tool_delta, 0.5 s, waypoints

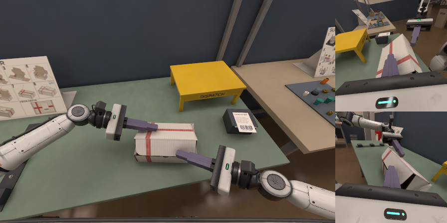R 44 444 177, -87 27 42, 44 0 90, 0. L -53 434 282, 93 37 5, 5 0 -100, 0. Base. Head 0 50. Camera 577, 0 76 64, 100 0 0

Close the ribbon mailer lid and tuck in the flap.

R485514510500500500501 L493505503500500500500 B500500500 E500500
